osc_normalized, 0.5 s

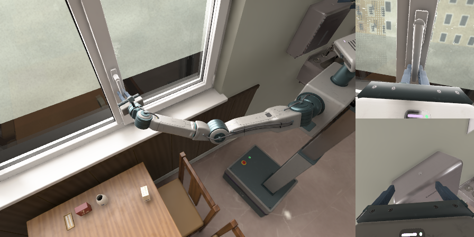R 317 -469 1556, 85 -29 -43, -45 -82 -34, 110. L 689 855 1350, 100 -3 -1, -3 -100 3, 17. Camera -18 1076 2074, 46 -38 -80, -63 -78 2

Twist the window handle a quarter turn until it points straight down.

[0.020, 0.010, 0.001, 0.000, 0.000, -0.001, -1.00, -0.065, -0.058, 0.004, -0.008, 0.005, 0.003, 1.00]
